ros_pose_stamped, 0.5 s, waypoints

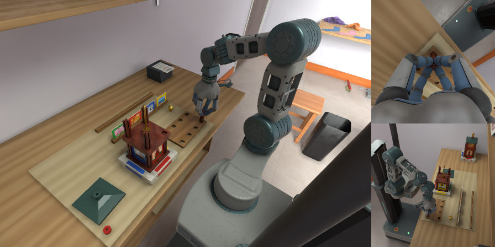R 349 -247 88, 0 0 -100, -6 100 0, 10, tips 0 -13 156, 16 0 157, 0 16 156, -14 0 157. Base. Camera 31 381 655, 40 -61 -68, -80 -60 8
pose: {position: {x: 0.3488, y: -0.2469, z: 0.0876}, orientation: {x: -0.029, y: 1.000, z: -0.001, w: 0.000}}
gripper: {position: 0.0102}
thumb: {thumb_x: 0.0000, thumb_y: -0.0131, thumb_z: 0.1564}
index: {index_x: 0.0157, index_y: 0.0000, index_z: 0.1566}
middle: {middle_x: 0.0000, middle_y: 0.0161, middle_z: 0.1563}
ring: {ring_x: -0.0137, ring_y: 0.0000, ring_z: 0.1570}
base: {forward: 0.0000, left: 0.0000, turn_left: 0.000}

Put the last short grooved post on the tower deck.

pose: {position: {x: 0.3496, y: -0.2413, z: 0.1076}, orientation: {x: -0.036, y: 0.999, z: -0.001, w: -0.001}}
gripper: {position: 0.0000}
thumb: {thumb_x: 0.0000, thumb_y: 0.0043, thumb_z: 0.1461}
index: {index_x: -0.0107, index_y: 0.0000, index_z: 0.1390}
middle: {middle_x: 0.0000, middle_y: -0.0111, middle_z: 0.1396}
ring: {ring_x: 0.0138, ring_y: 0.0000, ring_z: 0.1383}
base: {forward: 0.0003, left: 0.0000, turn_left: 0.000}
